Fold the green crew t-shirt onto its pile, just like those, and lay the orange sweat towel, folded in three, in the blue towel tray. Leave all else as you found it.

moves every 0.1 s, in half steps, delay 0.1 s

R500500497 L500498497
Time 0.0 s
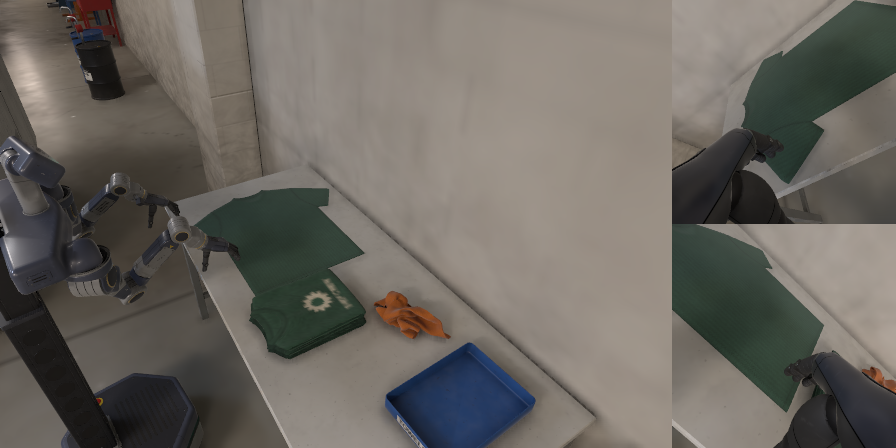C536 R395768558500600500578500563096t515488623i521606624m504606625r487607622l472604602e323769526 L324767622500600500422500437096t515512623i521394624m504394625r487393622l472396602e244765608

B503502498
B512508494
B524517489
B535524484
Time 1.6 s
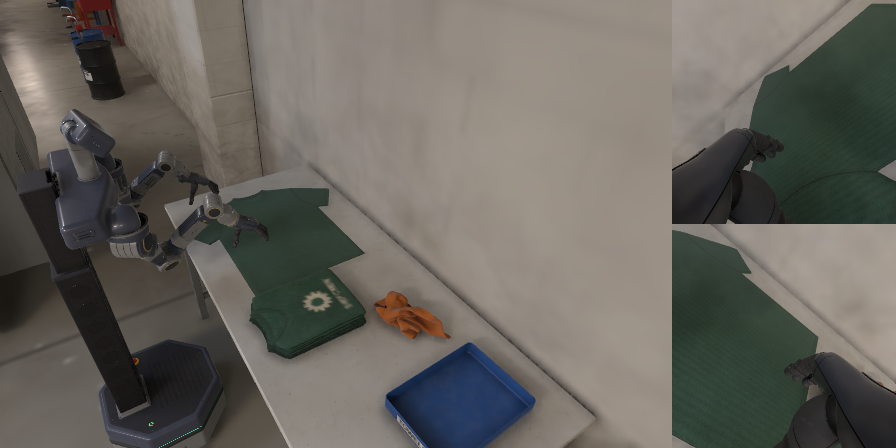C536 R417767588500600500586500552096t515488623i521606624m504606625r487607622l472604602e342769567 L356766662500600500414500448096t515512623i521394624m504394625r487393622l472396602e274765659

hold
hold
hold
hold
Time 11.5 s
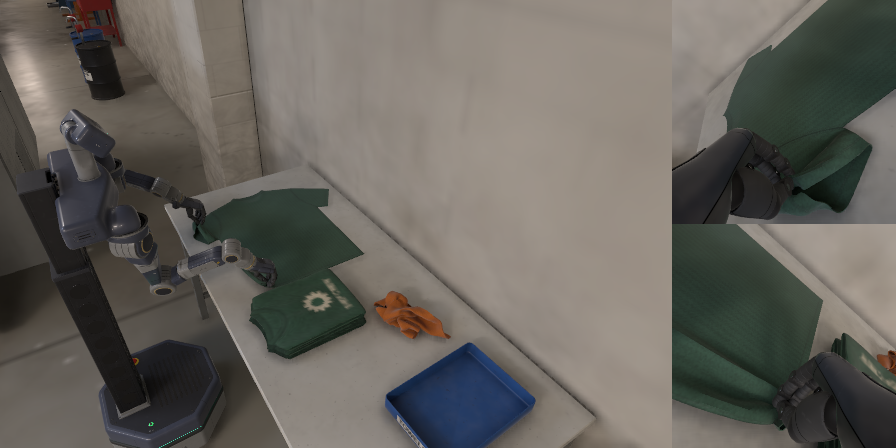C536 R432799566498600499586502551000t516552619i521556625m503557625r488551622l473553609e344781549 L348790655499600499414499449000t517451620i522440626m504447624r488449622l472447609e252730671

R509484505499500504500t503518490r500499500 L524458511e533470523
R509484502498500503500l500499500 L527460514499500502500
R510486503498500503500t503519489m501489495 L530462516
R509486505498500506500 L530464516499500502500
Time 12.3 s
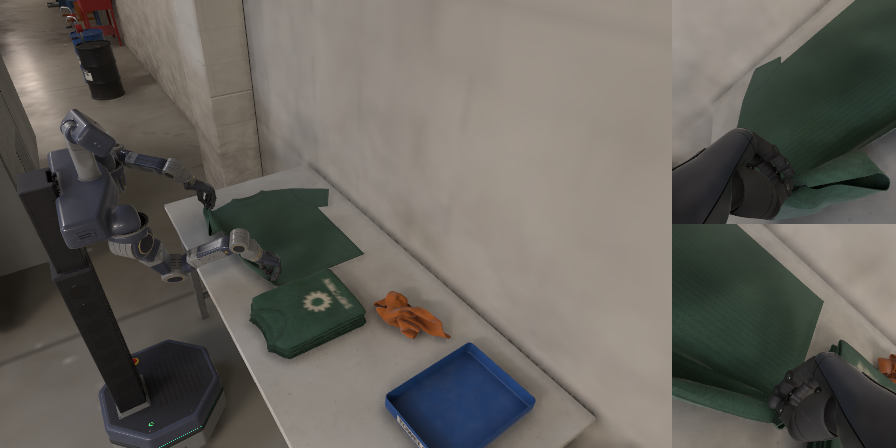C536 R436793568491600495585510551000t517552619i526552624m504557625r488550622l473552609e353774559 L360775663496600497414495449000t517451620i522440626m504447624r488449622l472447609e266720679

R511490506496500505500 L534474519
R512490504496500505500 L536476518499500502500
R512490504498500506500 L536476518499500502500
R511492506498500506500 L538476520499500502500
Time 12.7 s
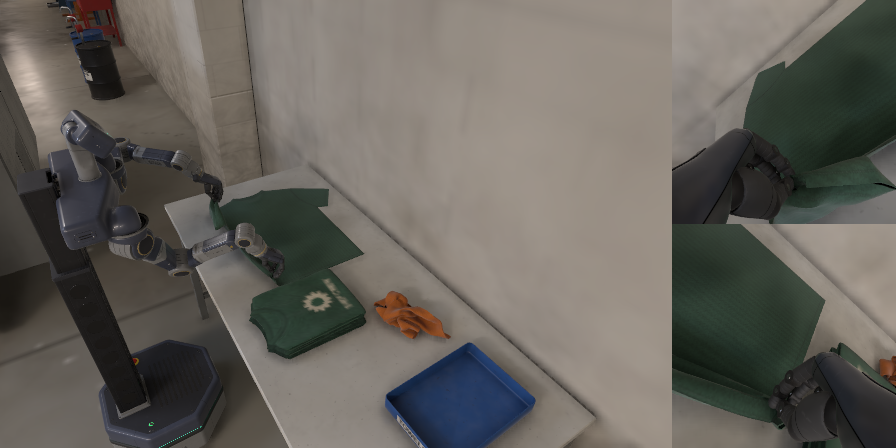C536 R439791570487599492585515551000t517552619i526552624m504557625r488550622l473552609e358771563 L368769667494600496414493449000t517451620i522440626m504447624r488449622l472447609e274716682

R513492505498500503500 L540478521499500502500
R513494505498500503500 L537480521499500502500
R512494504496500505500 L534484519500500503500e536482506
R509494505 L530488516500500503500
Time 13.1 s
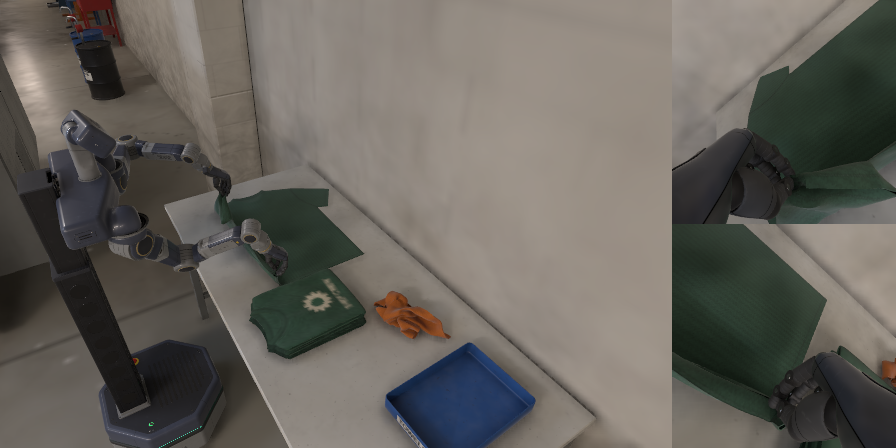C536 R442789572483598489584520551000t517552619i526552624m504557625r488550622l473552609e362768565 L377765673492600495414491449000t517451620i522440626m504447624r488449622l472447609e282713683

R508496503500500503500 L526490513
R506498502500500503500 L517492508
L508494503500500500500
hold
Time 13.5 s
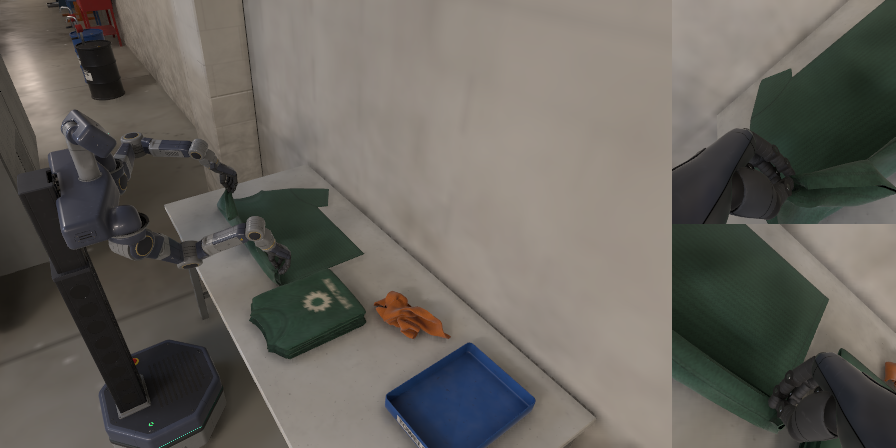C536 R443789572481598489584521550000t517552619i526552624m504557625r488550622l473552609e364766566 L382763675491599495415490449000t517451620i522440626m504447624r488449622l472447609e286712683

hold
hold
hold
hold
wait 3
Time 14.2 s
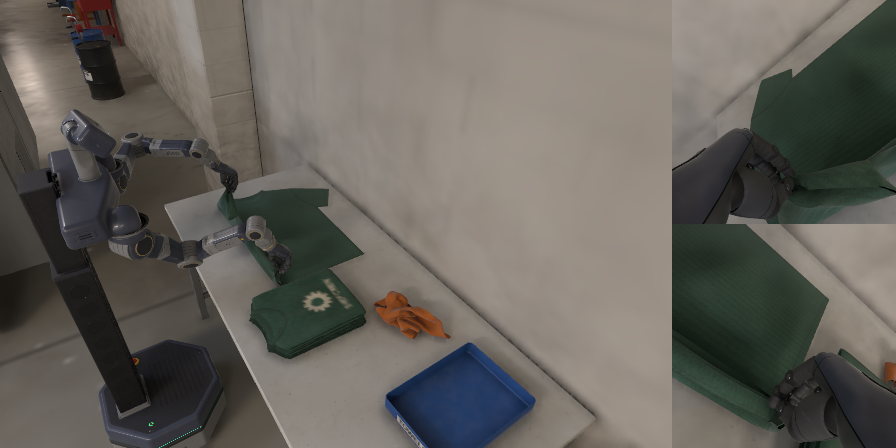C536 R443789572482598489584521550000t517552619i526552624m504557625r488550622l473552609e364766566 L382763675491599495415490449000t517451620i522440626m504447624r488449622l472447609e286712683

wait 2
L500500497
R503500500499500502500 L506504502
R508500503 L512506507499500502500
R512500504498500503500e513484510 L520512510
R513502505496500505500 L526516513
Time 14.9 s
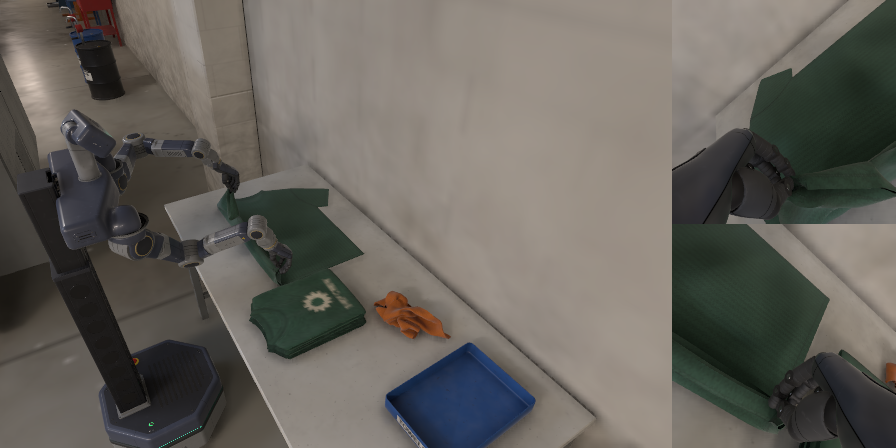C536 R445789573480597488583524550000t517552619i526552624m504557625r488550622l473552609e366765567 L385766677490599494415488449000t517451620i522440626m504447624r488449622l472447609e289713683

R517502508498500506500 L530518516499500502500
R517504508496500505500 L532520517
R517504508496500505500 L530522516
R517504508 L529524515500500503500
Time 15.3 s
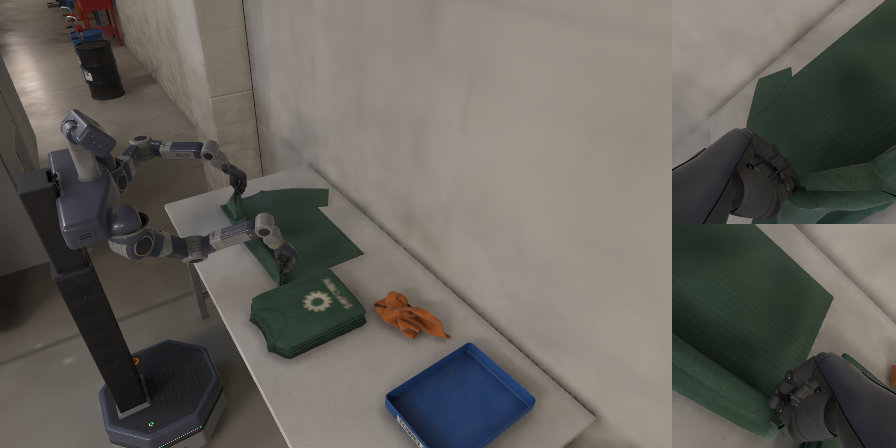C536 R448790575476596485582529550000t517552619i526552624m504557625r488550622l473552609e370761569 L391770681489599493415487449000t517451620i522440626m504447624r488449622l472447609e296716683

R517504508499502504500 L529524515e536506496
R514506508498500506500 L529524515499498502500e535508494
R513506505498500503500 L528524517e533514493
R513506505498500503500 L529526515499500502500e535516492
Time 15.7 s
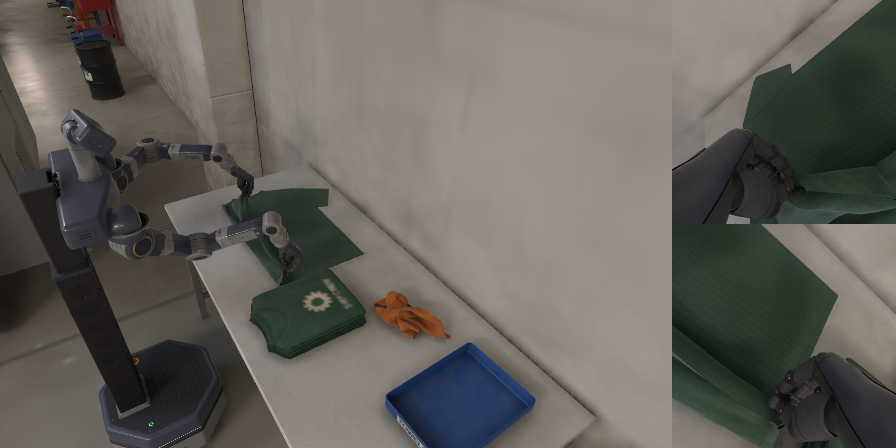C536 R452791578473595483581532549000t517552619i526552624m504557625r488550622l473552609e374758569 L398776685487599492415485449000t517451620i522440626m504447624r488449622l472447609e303719682

R511508506 L527528514e537514491
R512508507499500502500 L527530514500500503500
R513508505498500503500 L527528514499500502500
R513508505 L526528513499500502500
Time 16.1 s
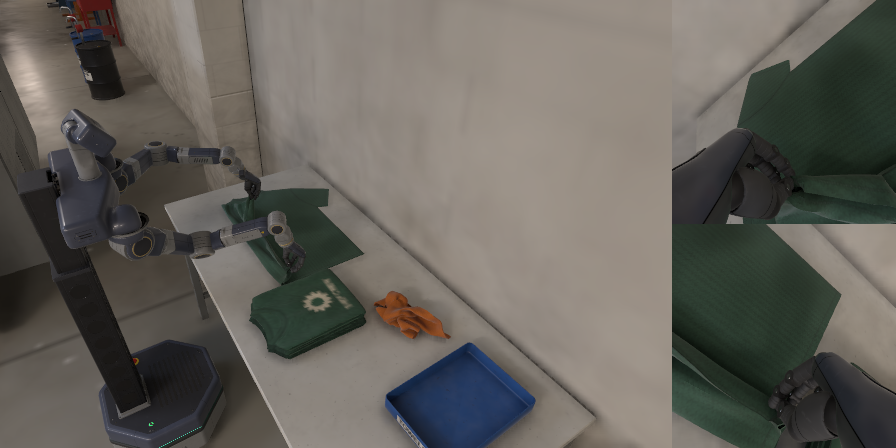C536 R455793579470594482580535548000t517552619i526552624m504557625r488550622l473552609e377756569 L404783689485598491416482449000t517451620i522440626m504447624r488449622l472447609e310722680

R512508504498500503500 L525528514499500502500
R512508507498500503500 L526528515499500502500
R512508507500500503500 L529528515
R513510505500500503500 L529526515502500501500
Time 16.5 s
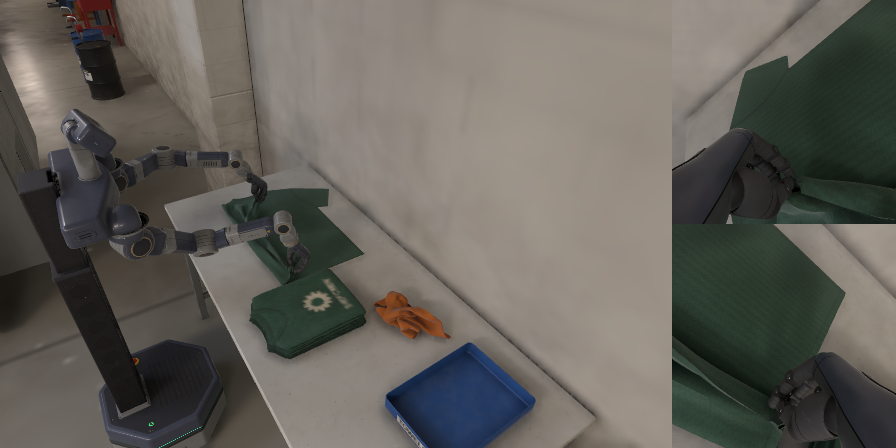C536 R458795581468593480579538548000t517552619i526552624m504557625r488550622l473552609e380754568 L410789693483598489416480450000t517451620i522440626m504447624r488449622l472447609e318725676

R515510507498500503500 L529524515
R515508507498500503500 L529524515500500500500
R512508507498500503500 L525522514
R511506506 L523520513500500500500
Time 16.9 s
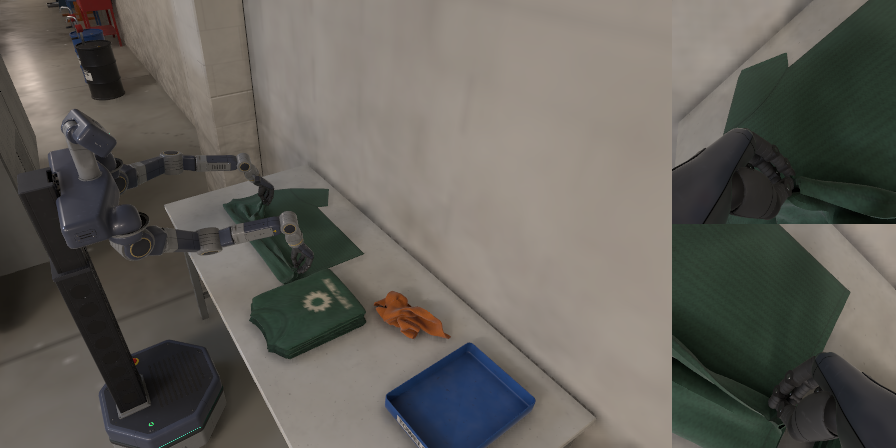C536 R461798583465591479578541547000t517552619i526552624m504557625r488550622l473552609e385751567 L417795696482598489416479450000t517451620i522440626m504447624r488449622l472447609e327728671

R509504505499500502500 L518516509
R506504502 L513510505
L506504502
R498500499
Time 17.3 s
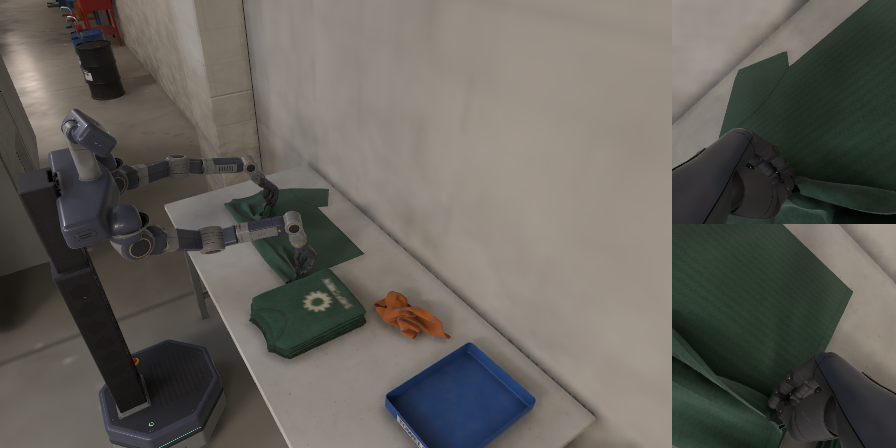C536 R463799584464591478578542547000t517552619i526552624m504557625r488550622l473552609e387750567 L420798698482598489416479450000t517451620i522440626m504447624r488449622l472447609e333729667

hold
hold
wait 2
L497496498
R498498499 L495496496
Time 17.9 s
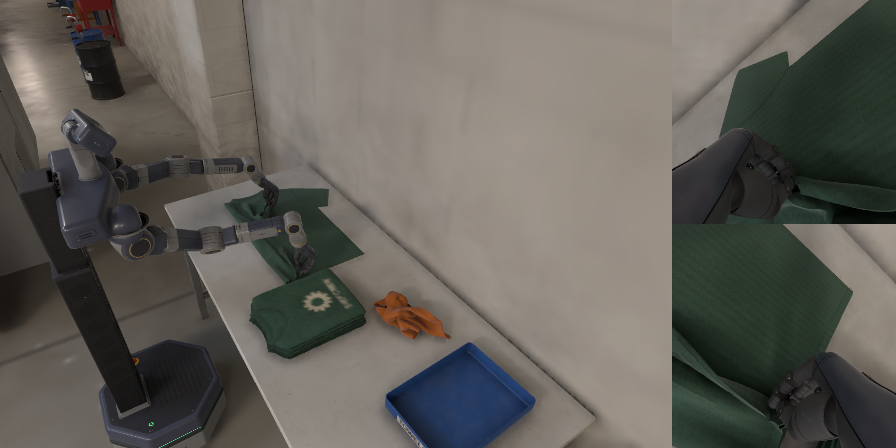C536 R463799584464591478578542547000t517552619i526552624m504557625r488550622l473552609e387750567 L420798698482598489416479450000t517451620i522440626m504447624r488449622l472447609e333729667

hold
hold
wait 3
R497502498 L501502498501500498500
R497506498 L503506500504500495500
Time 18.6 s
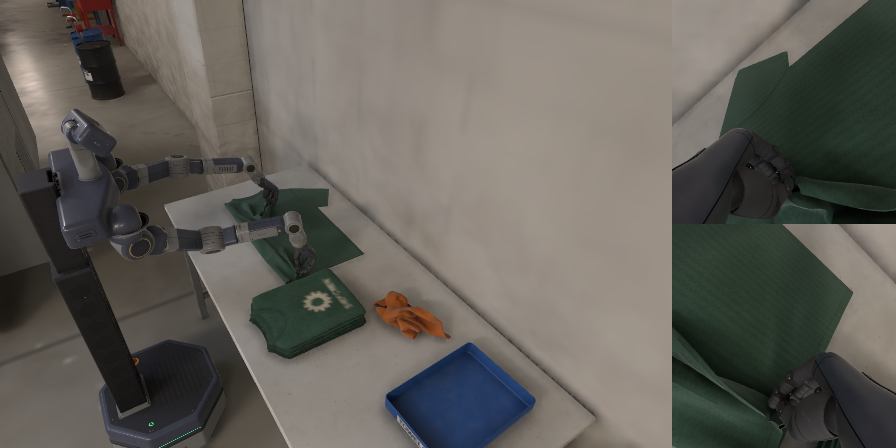C536 R463799584464591478578542547000t517552619i526552624m504557625r488550622l473552609e387750567 L420798698483598490416480450000t517451620i522440626m504447624r488449622l472447609e332730667

R497508498 L503510500504500495500
R498506499 L502508501504500495500
L500504500
R498500496 L498500499501500498500
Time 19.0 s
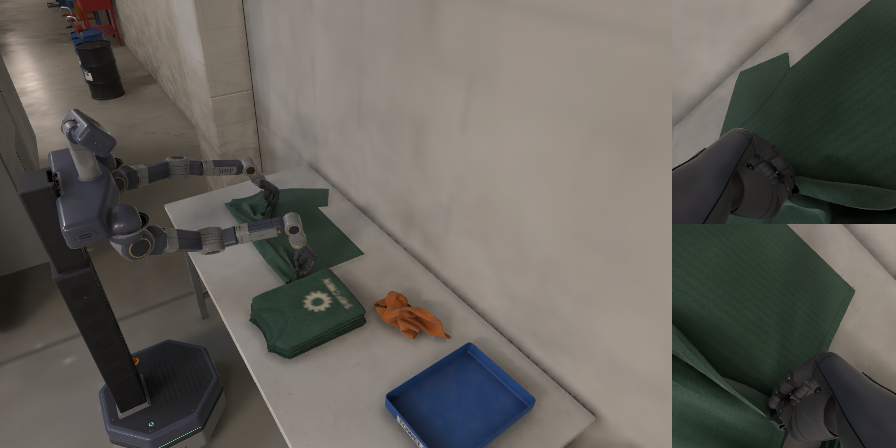C536 R463800584464591478578542547000t517552619i526552624m504557625r488550622l473552609e387750566 L421800699486599492415484449000t517451620i522440626m504447624r488449622l472447609e332731667

L498498496
hold
hold
hold
R500498500t502518490 L498498499501500498500
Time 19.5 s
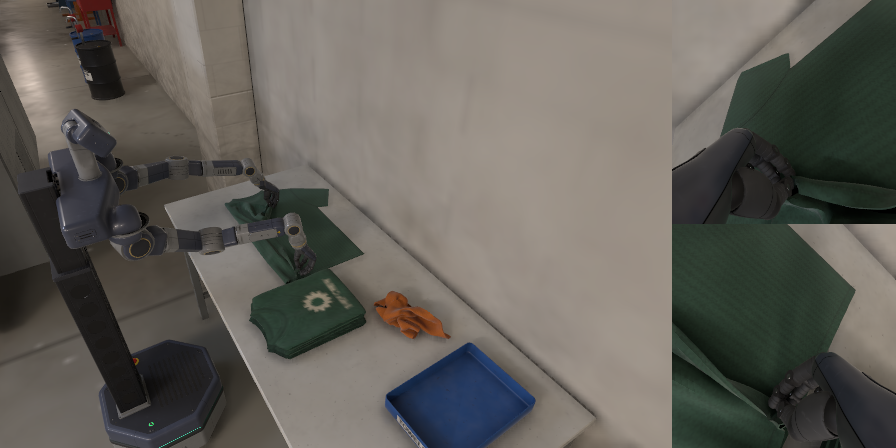C536 R463800584464591478578542547000t517552619i526552624m504557625r488550622l473552609e387751566 L421800699486599492415484449000t517451620i522440626m504447624r488449622l472447609e332731667

R502498501501500498500t501510495i495490496m500492497r500502500l500502500 L500498500501500496500t501487493i498517493m501503498r500498500l500498500
R503496500502500497500t499495502i496499499m500498499r500506500l500505500 L501498498501500496500t499502500i499508497m500498500r500494500l500494500
R503496500502500497500t498484505i497504501m500502500r500507500l499508500 L503496500502500497500t498514504i499501499m500494502r500492500
R502498501502500497500t499479505i497508500m500506499r500508499l500508500 L503496500502500497500t498519504i499498499m500491501r500492500l500492500
